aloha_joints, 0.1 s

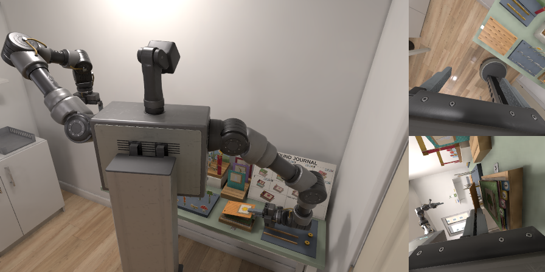R joints 7 61 -81 65 34 68 -41, 287 -393 881, 34 93 -16, -5 -16 -99, 3. L joints -24 133 24 117 -65 31 142, 425 436 1292, 0 0 -100, 0 -100 0, 110. Torso joints 918. Base. Camera -719 -216 1797, 89 6 -45, 8 -100 3
[-0.415, 2.317, 0.419, 2.040, -1.132, 0.537, 2.477, 1.00, 0.121, 1.058, -1.413, 1.140, 0.588, 1.181, -0.722, 0.03, 0.918, 0.000, 0.000, 0.000]

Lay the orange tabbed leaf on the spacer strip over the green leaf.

[-0.415, 2.317, 0.420, 2.040, -1.132, 0.537, 2.477, 1.00, 0.131, 1.065, -1.430, 1.152, 0.582, 1.165, -0.729, 0.00, 0.918, 0.000, 0.000, 0.000]
